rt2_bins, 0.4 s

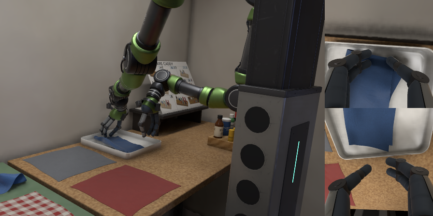R 434 -43 892, -1 7 -100, 15 -99 -7, 27, tips 0 -23 146, 12 21 147, -12 22 147. L 699 -26 827, 34 27 -90, 16 -96 -23, 28, tips 0 23 146, 12 -22 147, -12 -22 147. Base. Camera -419 752 1226, 69 -70 -19, -71 -71 6

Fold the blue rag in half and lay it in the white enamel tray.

0 128 128 128 128 128 128 200 128 128 128 128 128 128 128 128 128 122 131 147 114 136 130 174 128 126 128 128 128 128 128 128 128 128 128 128
